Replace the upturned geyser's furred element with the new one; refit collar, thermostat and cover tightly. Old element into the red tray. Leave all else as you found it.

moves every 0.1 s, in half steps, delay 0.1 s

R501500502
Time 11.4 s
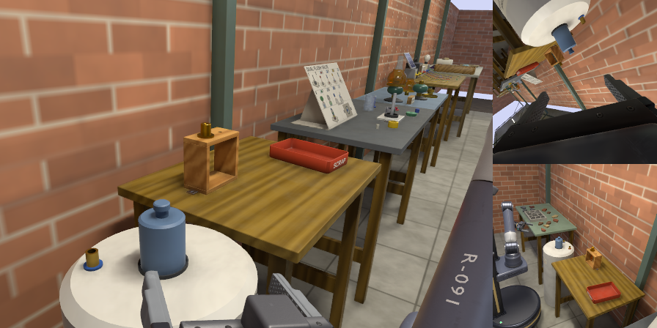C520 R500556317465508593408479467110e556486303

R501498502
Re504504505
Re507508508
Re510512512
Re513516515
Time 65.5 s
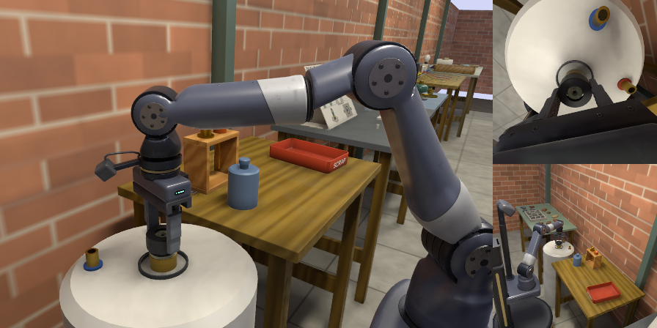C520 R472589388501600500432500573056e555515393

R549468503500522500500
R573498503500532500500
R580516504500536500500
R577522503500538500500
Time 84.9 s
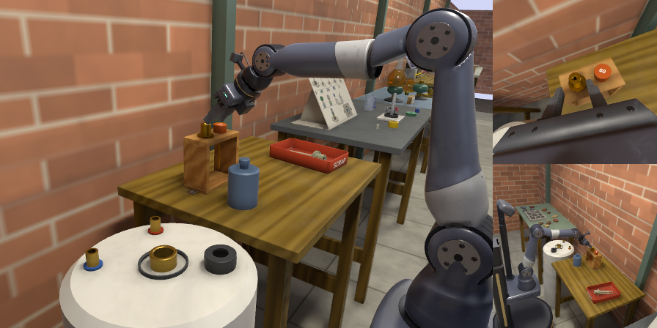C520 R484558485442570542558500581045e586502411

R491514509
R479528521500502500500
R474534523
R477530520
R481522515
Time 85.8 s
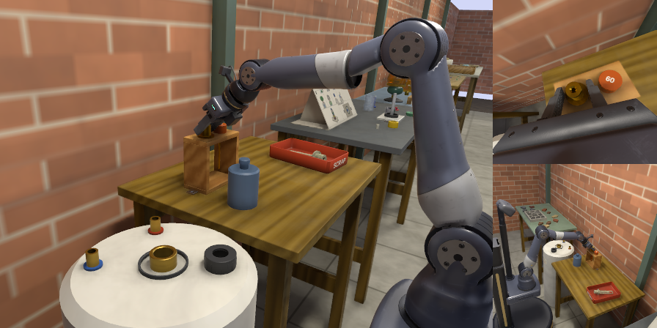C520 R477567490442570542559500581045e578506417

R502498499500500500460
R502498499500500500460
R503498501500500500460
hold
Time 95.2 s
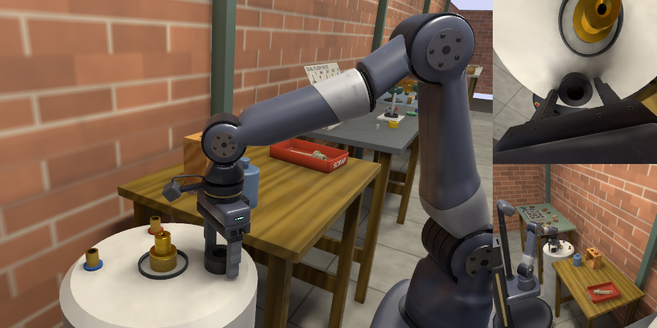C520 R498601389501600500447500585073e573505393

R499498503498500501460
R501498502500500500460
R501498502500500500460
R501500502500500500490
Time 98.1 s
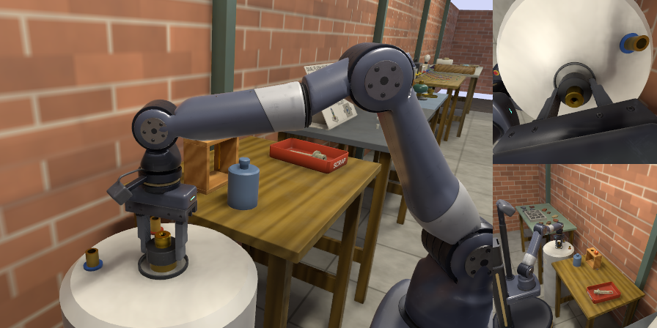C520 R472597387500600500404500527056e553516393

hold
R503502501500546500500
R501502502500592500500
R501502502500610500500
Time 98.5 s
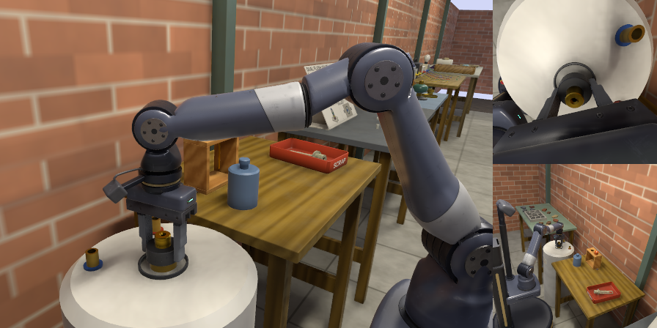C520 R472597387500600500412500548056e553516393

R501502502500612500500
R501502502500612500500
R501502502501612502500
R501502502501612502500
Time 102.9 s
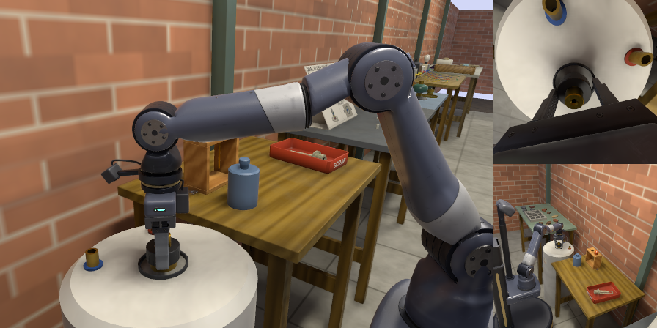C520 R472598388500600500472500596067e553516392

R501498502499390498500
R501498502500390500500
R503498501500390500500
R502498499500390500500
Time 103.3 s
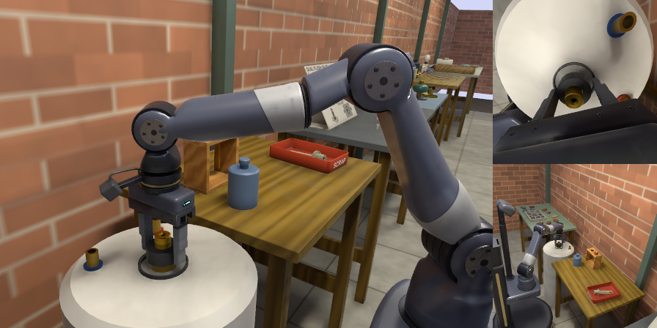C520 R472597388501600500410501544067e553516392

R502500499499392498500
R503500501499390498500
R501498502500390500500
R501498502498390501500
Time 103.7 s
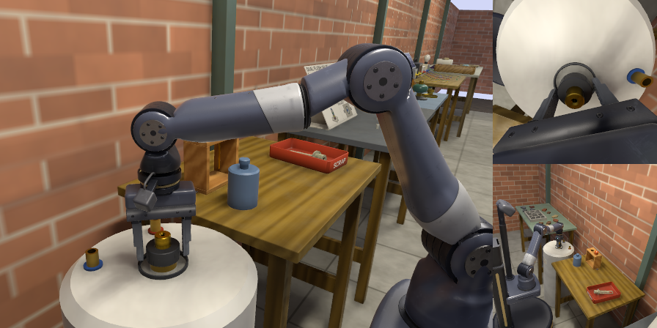C520 R472598388501600500406501465067e553516392

R503498501500388500500
R503498501500388500500
R502498499500396500500
R501498502500436500500
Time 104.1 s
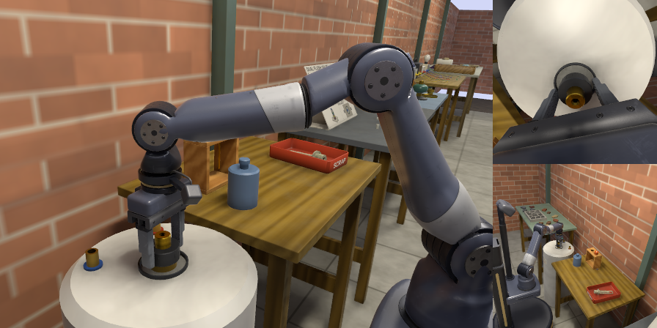C520 R472598388501600500463501407067e553516392

R503498501500478500500
hold
hold
R501498502500500500460
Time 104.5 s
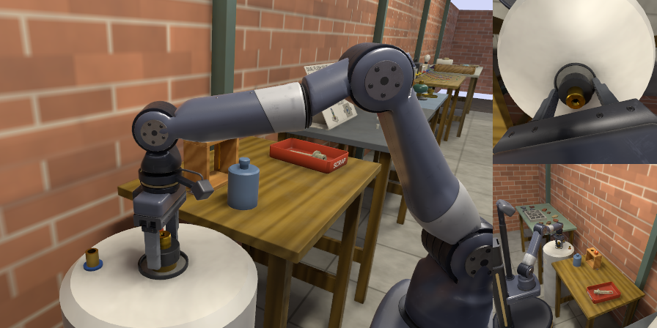C520 R472598388501600501481501402067e553516392

R501498502500500500460
R501498502500500500460
R501498502500500500490
R503498501500508500490
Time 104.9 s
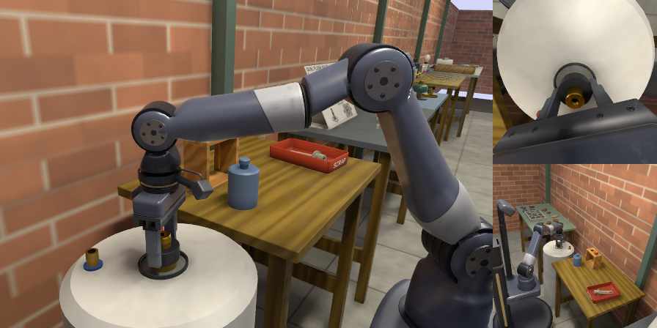C520 R472597387501600500481501402056e553516392

R503498501500546500490
R503498501500588500500
R502498504500606500500
R502498504501610502500
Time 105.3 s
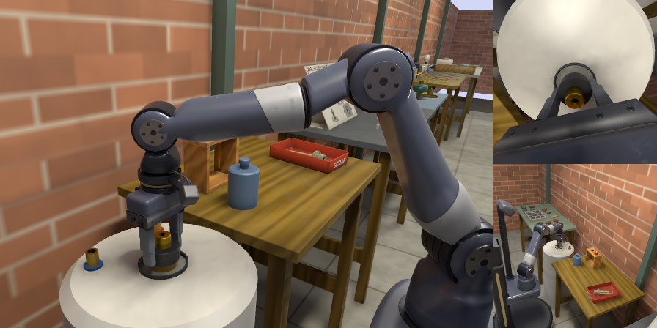C520 R472598387501600500441501419056e553516392

R501498502501612502500
R501498502501612502500
R501498502501612502500
R501498502501610502500
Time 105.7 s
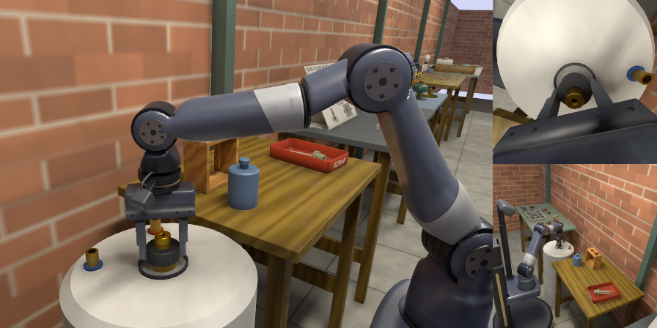C520 R472598387501600499401501488056e553516393

R502498504503612501500
R502498504503610501500
R502498504503610501500
R502498504503610501500
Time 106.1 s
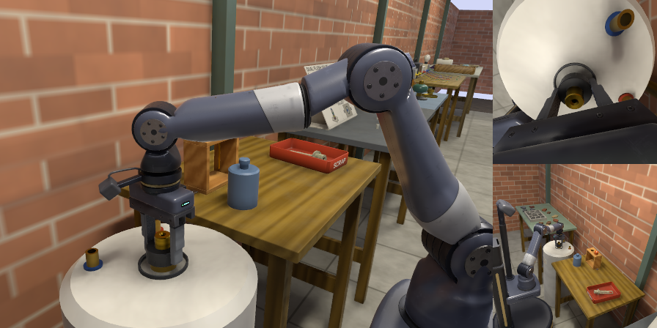C520 R472598387501600499424502565056e553516393

R502498504503610501500
R502498504503610501500
R502498504504610500500
R502498504504610498500
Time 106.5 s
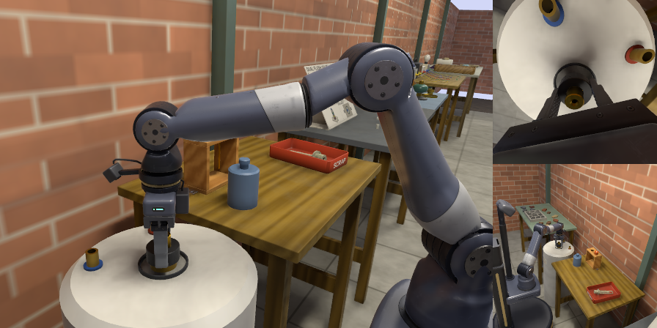C520 R472598387500600499497501600056e553516393

R502498504504612498500
R502498504504612498500
R502498504504610498500
R502498504504610498500
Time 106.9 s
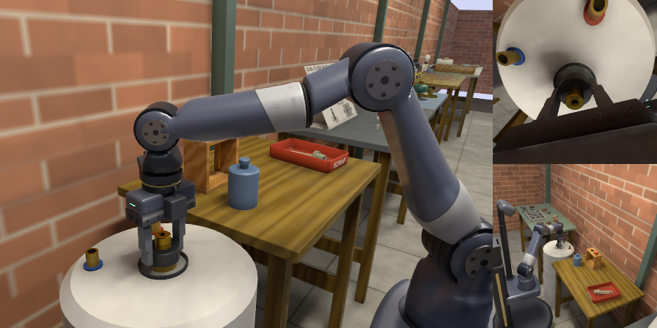C520 R472598387500600499572501570056e553516393

R502498504504610498500
R502498504502610499500
R502498504502608499500
R502498504502610499500
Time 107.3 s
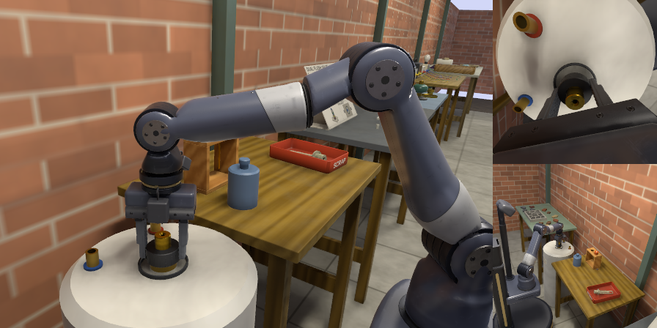C520 R472598387500600500600500494056e553516393

R502498504501610497500
R502498504501610497500
R502498504501610497500
R504498503500604500500
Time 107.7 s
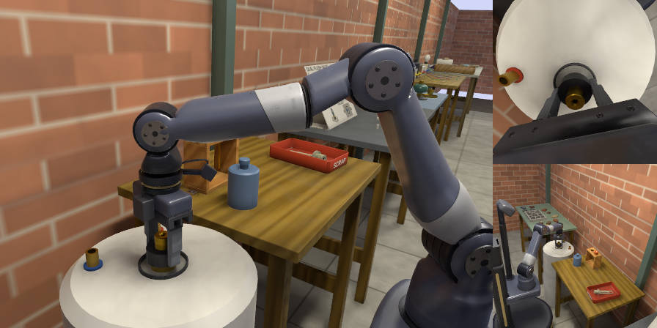C520 R472598387500600500564500423056e553516392

R502498504500564500500
R502498504500524500500
hold
hold
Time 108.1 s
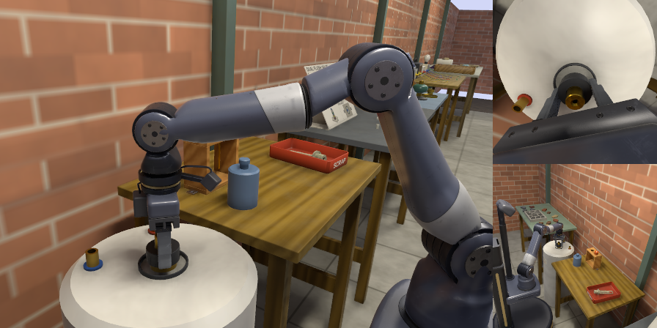C520 R472598387500600500529500404056e553516392

R503498501
hold
hold
hold
R503498501500500500500
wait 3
R503498501500500500511
R503498501500496500500
R502498504500486500500
R501498502499452498500
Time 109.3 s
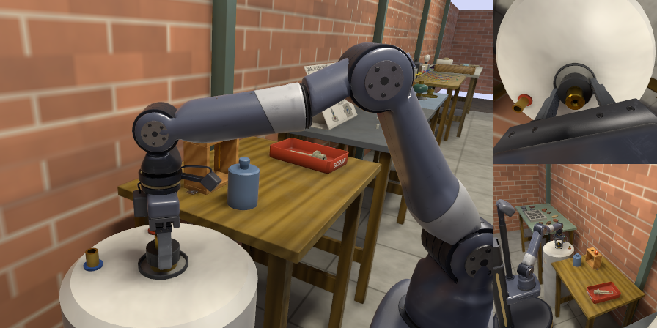C520 R472598387500600500530500405065e553516392

R503498501499416498500
R502498499500398500500
R502498499500392500500
R501498502500390500500
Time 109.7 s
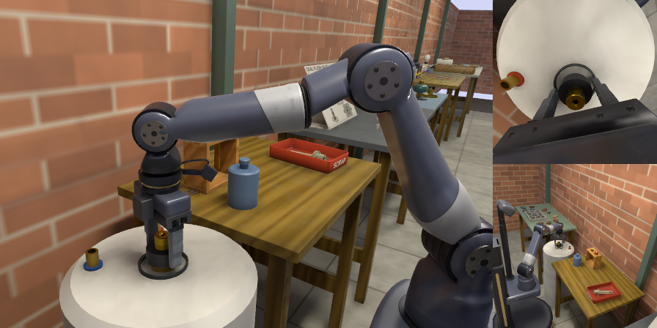C520 R472598388501600500575500433067e553516392

R501500502500390500500
R503498501500390500500
R503498501499388498500
R503498501499388498500
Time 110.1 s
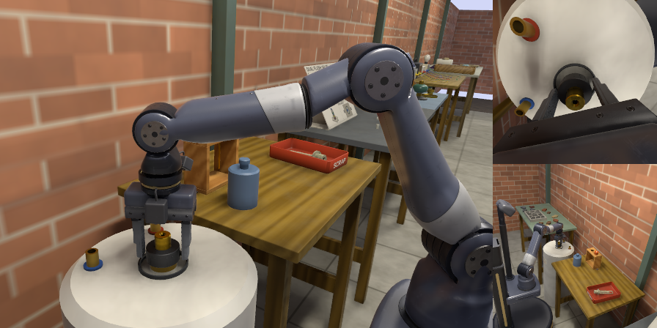C520 R472598388500600501600500509067e553516392

R500500500500392500500
R500498500500390500500
R503498501499390498500
R503498501499388498500
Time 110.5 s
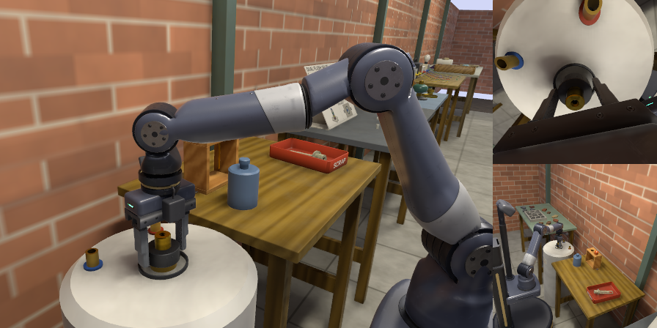C520 R472598388500600501560499580067e553516392

R503498501500390500500
R503498501500390500500
R503498501499388498500
R500498500499388498500
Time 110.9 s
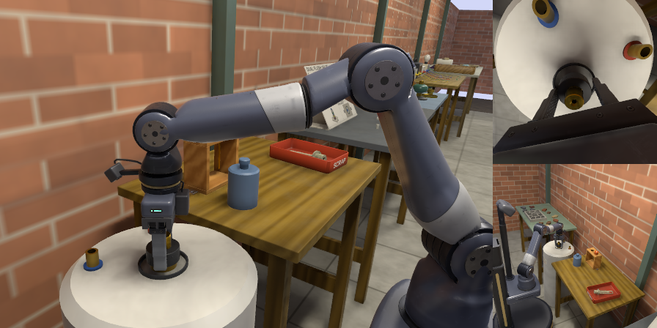C520 R472598388500600500482500598067e553516392

R500498500500392500500
R503498501500390500500
R503498501500390500500
R503500501499390498500
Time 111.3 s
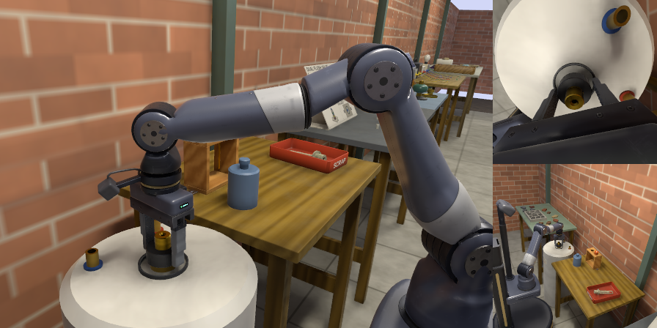C520 R472598388501600500415501553067e553516392

R503500501499390498500
R501498502498390501500
R501498502498390501500
R503498501500390500500
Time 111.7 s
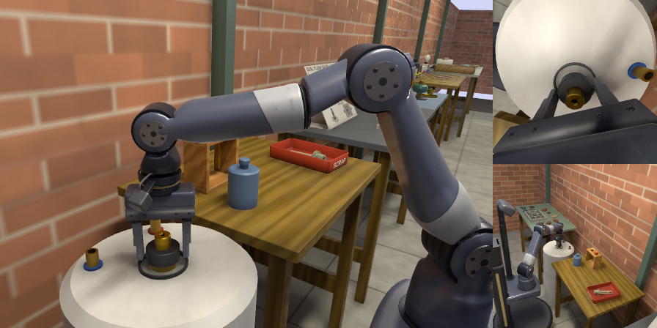C520 R472598388501600500404501473067e553516393

R502498499500388500500
R502498499500388500500
R501498502500398500500
R503498501500434500500
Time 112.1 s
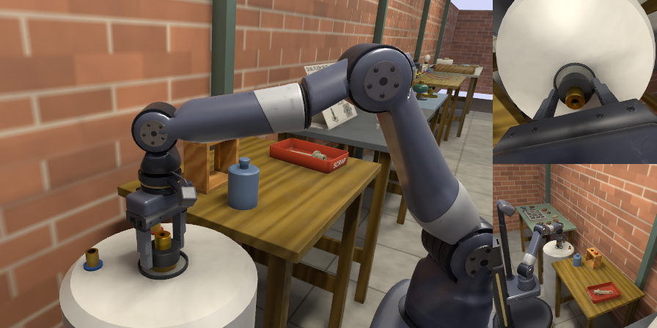C520 R472598388501600500454501411067e553516392

hold
hold
hold
R501498502500500500460
R501498502500500500460
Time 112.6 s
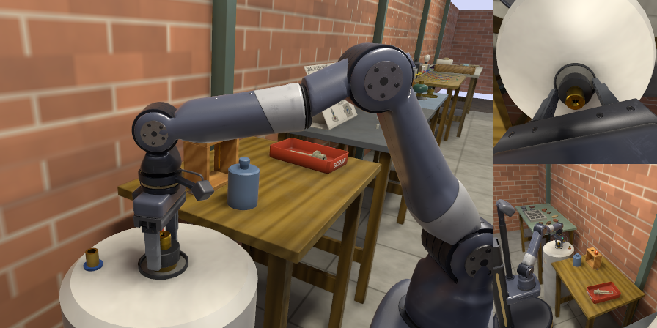C520 R472598388501600500482501402067e553516392

R501498502500500500460
R503498501500500500460
R503498501500500500490
R503498501500500500490
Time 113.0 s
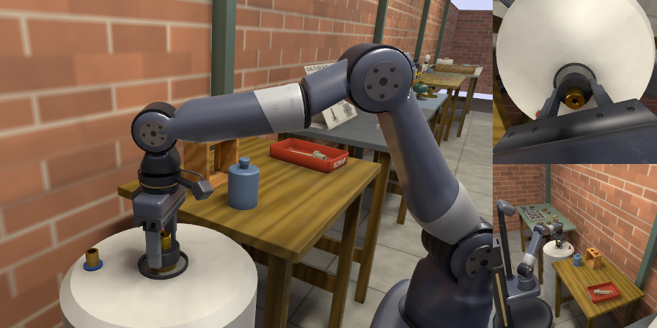C520 R472598387501600500482500402057e553516392

R503498501500526500490
R503500501500570500500
R503500501500600500500
R503500501501608502500
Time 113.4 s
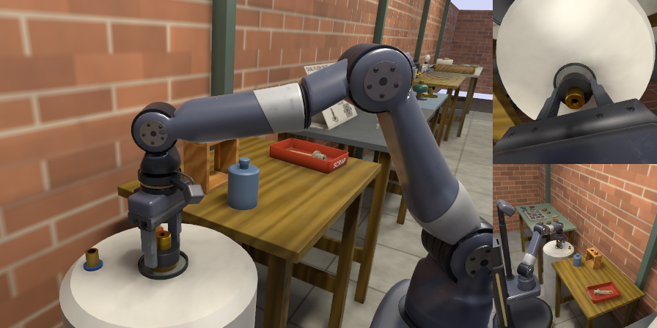C520 R472598387501600500450501413057e553516392

R503500501501608502500
R503500501501612502500
R501500502501612502500
R501500502501612502500
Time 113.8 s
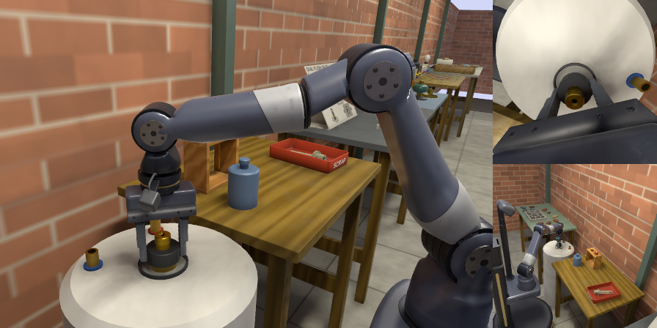C520 R472598387501600499403501477057e553516393

R501500502503612501500
R501500502503610501500
R501500502503610501500
R501500502503610501500
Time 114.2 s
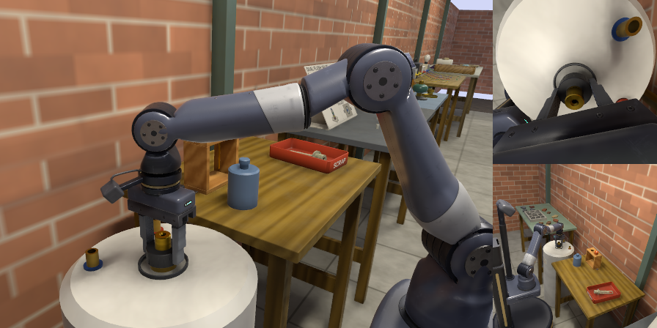C520 R472598387501600499417501556057e553516393

R501500502503612501500
R501500502503612501500
R501500502503612501500
R501500502503610501500
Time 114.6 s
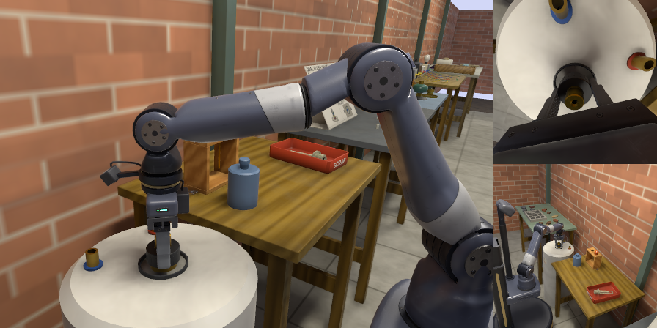C520 R472598387500600499486501599057e553516393

R502500504503612501500
R502500504502610499500
R502500504504610498500
R502500504504612498500
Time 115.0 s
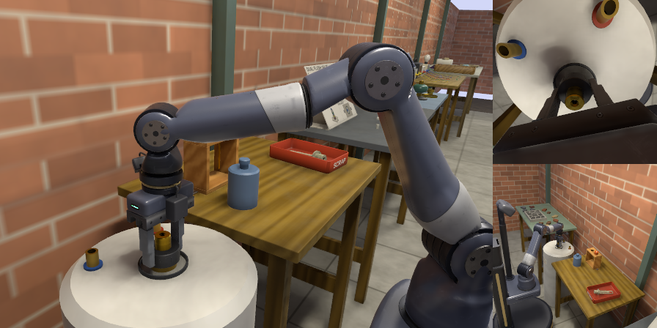C520 R472598387500600499564501577057e553516393

R502500504502612499500
R502500504502610499500
R502500504502610499500
R502500504501610497500
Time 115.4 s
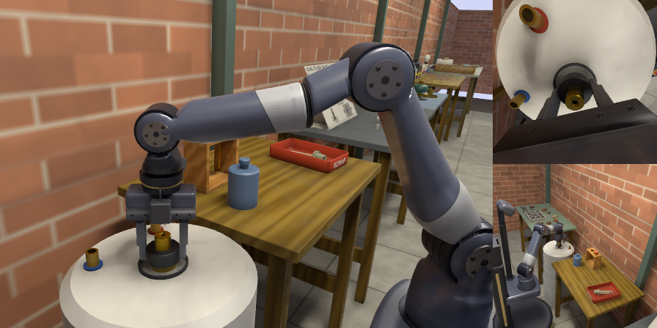C520 R472598387499600500600501505057e553516393

R502500504501612497500
R504500503501612497500
R504500503501610497500
R504500503501610497500
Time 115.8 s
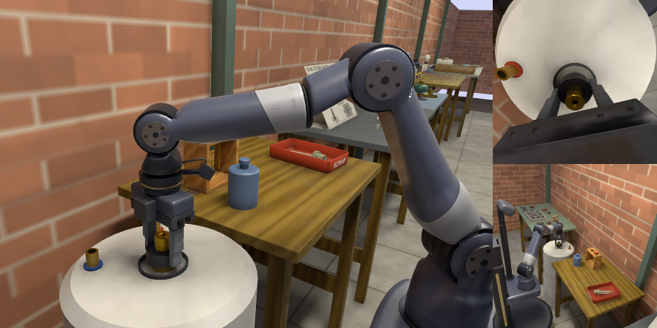C520 R472598387500600500571500430057e553516392

R504500503499586498500
R504498503499542498500
R504498503499512498500
hold
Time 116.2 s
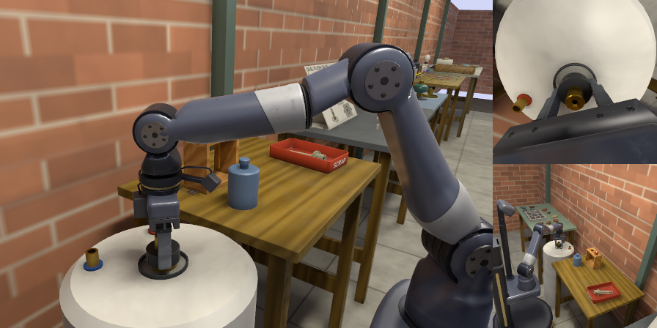C520 R472598387500600501529500404057e553516392

hold
R504498503499496498510
R504498503499488498500
R501498502499456498500
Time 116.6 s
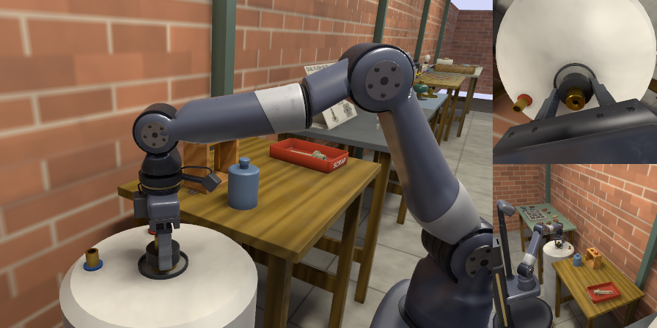C520 R472598388501600501531500405066e553516392

R500500500500422500500
R502500499500406500500
R503498501499400498500
R503496501499398498500
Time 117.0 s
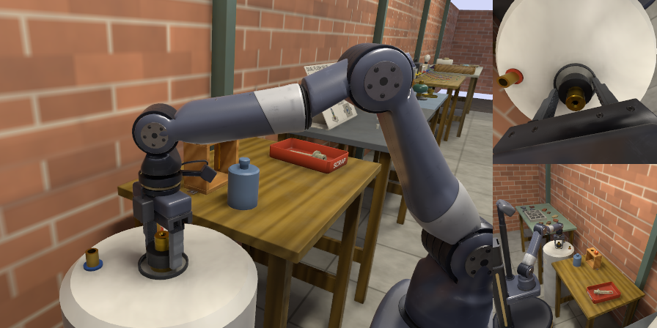C520 R472598388501600501578500437067e553516392

R503498501500398500500
R502498499500398500500
R500498500500398500500
R501498502499398498500
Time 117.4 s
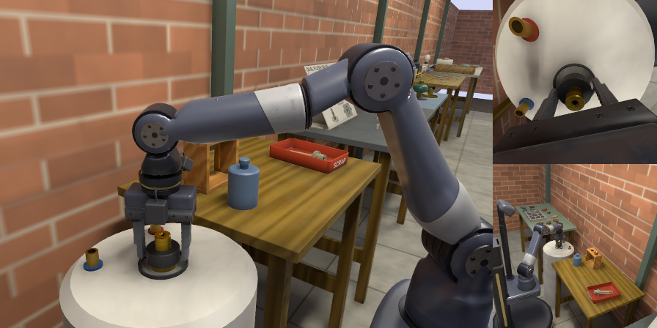C520 R472598388501600501600499509067e553516392

R503498501499398498500
R503500501498398501500
R503498501498398501500
R503498501500398500500
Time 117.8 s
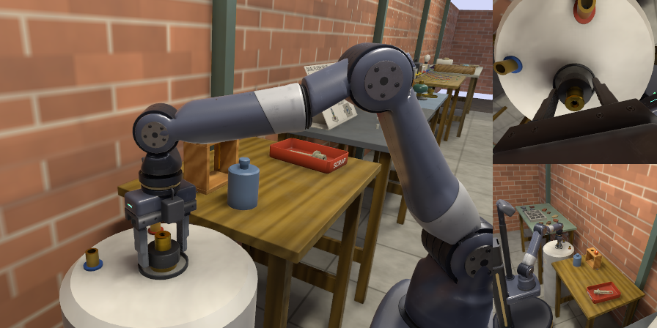C520 R472598388500600500566500575067e553516392

R502498499500400500500
R502498499500398500500
R501498502499398498500
R501498502499398498500
